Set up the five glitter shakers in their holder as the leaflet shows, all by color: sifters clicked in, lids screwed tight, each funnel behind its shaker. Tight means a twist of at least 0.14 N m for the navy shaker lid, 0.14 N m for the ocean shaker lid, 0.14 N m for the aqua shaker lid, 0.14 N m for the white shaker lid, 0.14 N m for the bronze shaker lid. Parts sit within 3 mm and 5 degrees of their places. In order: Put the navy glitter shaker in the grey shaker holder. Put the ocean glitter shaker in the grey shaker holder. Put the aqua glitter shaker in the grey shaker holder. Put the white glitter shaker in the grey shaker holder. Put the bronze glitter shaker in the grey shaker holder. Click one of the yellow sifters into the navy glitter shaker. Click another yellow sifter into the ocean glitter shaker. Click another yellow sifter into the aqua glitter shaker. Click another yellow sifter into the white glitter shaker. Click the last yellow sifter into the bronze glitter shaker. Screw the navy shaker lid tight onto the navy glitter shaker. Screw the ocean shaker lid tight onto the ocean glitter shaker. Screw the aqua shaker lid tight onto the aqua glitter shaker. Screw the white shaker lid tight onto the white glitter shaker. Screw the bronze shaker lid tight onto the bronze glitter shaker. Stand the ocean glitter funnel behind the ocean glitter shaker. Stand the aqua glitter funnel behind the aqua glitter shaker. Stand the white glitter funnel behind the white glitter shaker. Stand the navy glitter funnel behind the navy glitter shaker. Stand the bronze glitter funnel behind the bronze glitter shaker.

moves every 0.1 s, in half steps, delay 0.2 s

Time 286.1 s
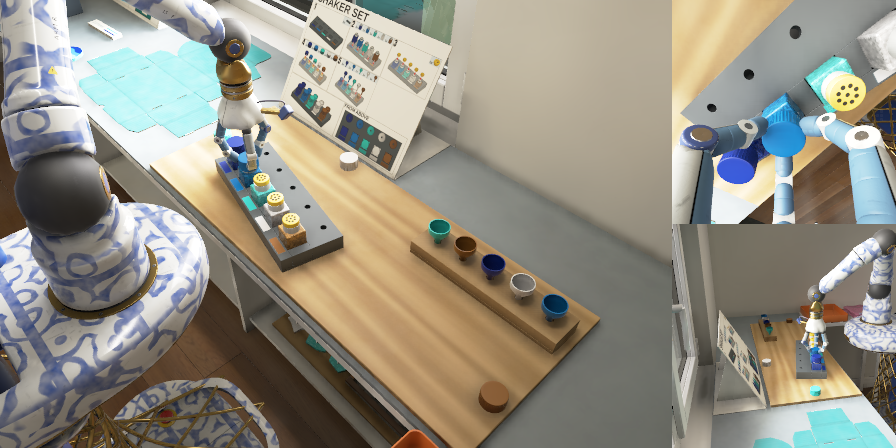C544 R451676482499600499429499429033t500475645i522513645m479512645e395563452

hold
hold
hold
R502504501500496500500t500514494i482489491m517489491
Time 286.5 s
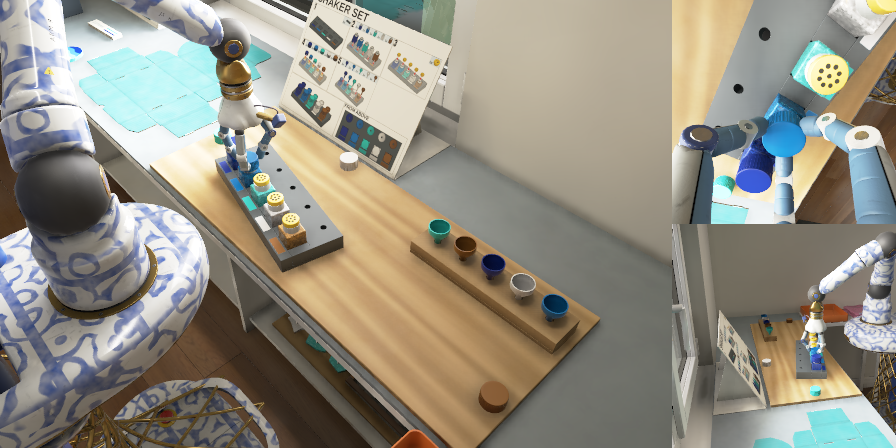C544 R451676482500600499414499450033t500475645i522513645m479512645e392565454

R502502501500494500500t500499500i499500500m501500500
R500500500i501500500m499500500
R500496500500494500500t500498500i501500500m499500500
R500492500500472500500t500498500i501500500m499500500
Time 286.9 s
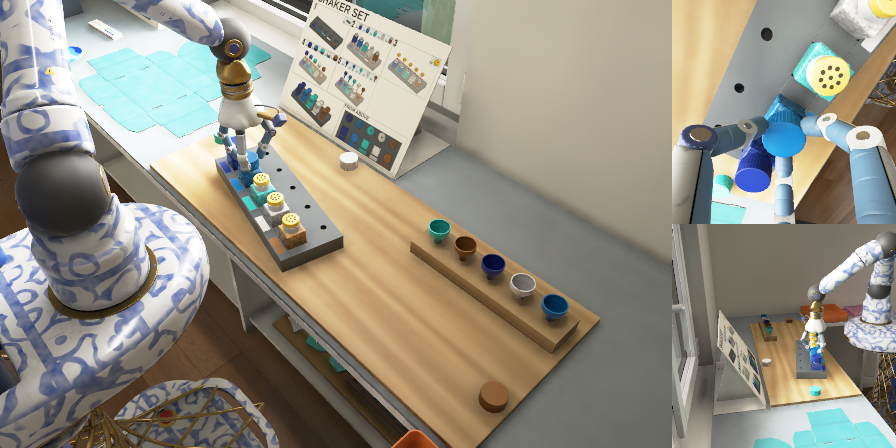C544 R451676482500600499415499448036t500474645i523514645m477513645e392565453

R500490500499444502500i501500500m500501500
R500488500499418502500e520480482
R500490500502400501500e524476479
R500494500502392501500e530474480
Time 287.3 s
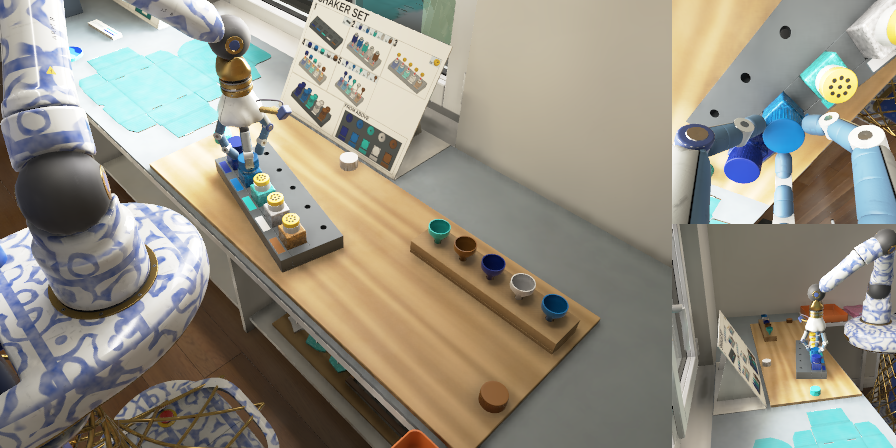C544 R451675482499600498434498425040t500472645i524514645m476514645e394563452

R500498500500392500500t500498500i502501500m498501500
R500498500500392500500t500497501i503502501m497501501
R500498500500392500500m496501501
R501500498499392502500t500498501i502501501m497501501
